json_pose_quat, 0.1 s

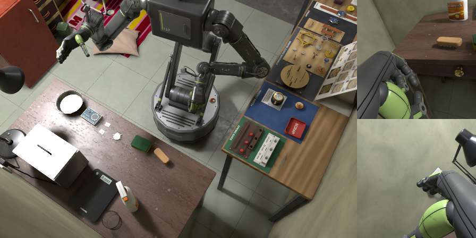R 491 -301 1249, 84 54 -7, 54 -84 6, 96, tips 15 -12 123, 21 106 124, 4 106 125, -13 107 122, -28 104 102. L 349 170 854, 40 -22 -89, -86 -43 -27, 2, tips 18 -35 107, 18 -60 108, 6 -44 74, -10 -40 66, -22 -39 59. Base. Camera 1086 470 2338, -40 -20 -90, -38 92 -3
{"right": {"position": [0.491, -0.301, 1.249], "rotation": [0.174, -0.696, -0.226, -0.660], "gripper": 0.096, "thumb": [0.015, -0.012, 0.123], "index": [0.021, 0.106, 0.124], "middle": [0.004, 0.106, 0.125], "ring": [-0.013, 0.107, 0.122], "little": [-0.028, 0.104, 0.102]}, "left": {"position": [0.349, 0.170, 0.854], "rotation": [0.015, -0.814, 0.531, -0.233], "gripper": 0.002, "thumb": [0.018, -0.035, 0.107], "index": [0.018, -0.060, 0.108], "middle": [0.006, -0.044, 0.074], "ring": [-0.010, -0.040, 0.066], "little": [-0.022, -0.039, 0.059]}, "base": [0.000, 0.000, 0.000]}

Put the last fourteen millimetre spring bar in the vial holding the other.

{"right": {"position": [0.491, -0.300, 1.249]}, "left": {"position": [0.318, 0.195, 0.812], "rotation": [0.030, -0.831, 0.516, -0.203], "gripper": 0.001, "index": [0.018, -0.060, 0.109], "middle": [0.006, -0.043, 0.075], "little": [-0.021, -0.039, 0.059]}}
